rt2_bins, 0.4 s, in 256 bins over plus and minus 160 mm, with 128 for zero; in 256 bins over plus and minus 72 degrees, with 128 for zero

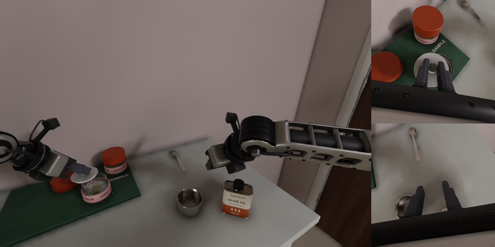R 510 -229 117, 64 5 -77, 8 -100 0, 36. L 604 149 110, 50 -48 -72, -69 -72 0, 17. Base. Camera 129 -26 424, 89 -26 -38, -28 -96 0

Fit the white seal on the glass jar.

0 128 128 128 128 128 128 172 124 112 118 128 128 128 225 128 128 128
